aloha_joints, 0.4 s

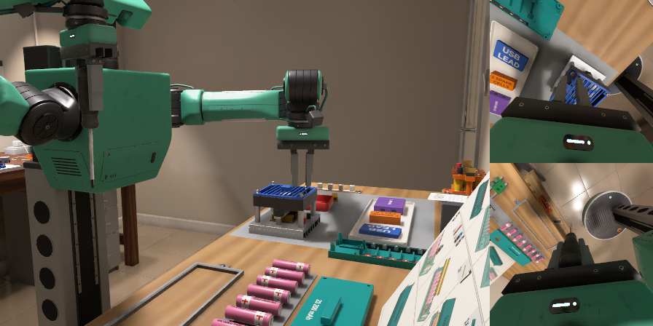R joints 154 72 -116 131 -52 105 -12, 333 -328 304, -1 0 -100, -95 32 1, 29. L joints 91 20 -83 92 91 -97 6, 588 25 127, 0 0 -100, -91 -41 0, 18. Torso joints 563. Base. Camera 877 -852 309, -43 89 -15, 90 44 -1
[1.584, 0.355, -1.448, 1.608, 1.590, -1.692, 0.101, 0.16, 2.695, 1.250, -2.020, 2.287, -0.901, 1.836, -0.203, 0.26, 0.563, 0.000, 0.000, 0.000]

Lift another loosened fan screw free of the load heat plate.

[1.583, 0.333, -1.446, 1.591, 1.582, -1.694, -0.009, 0.16, 2.695, 1.250, -2.020, 2.286, -0.901, 1.836, -0.203, 0.00, 0.563, 0.000, 0.000, 0.000]
